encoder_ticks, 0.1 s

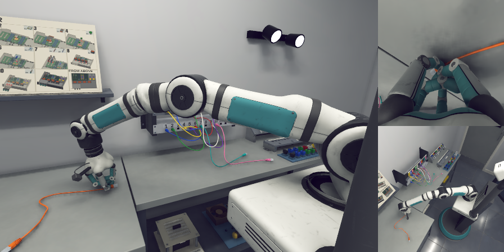R joints -43 71 43 -9 74 53, 594 449 868, 0 -21 -98, 99 -12 3, 7, tips 0 -2 138, -14 5 115, 6 12 139, -7 18 142, 20 7 90. Torso joints 703. Base. Camera -139 449 1308, 88 -40 -27, -41 -91 2
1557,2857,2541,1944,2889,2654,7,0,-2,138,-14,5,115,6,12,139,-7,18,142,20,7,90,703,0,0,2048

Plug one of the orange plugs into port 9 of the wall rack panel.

1559,2856,2539,1944,2891,2651,0,0,15,122,-18,6,108,2,0,131,-7,4,137,20,7,93,703,0,0,2048
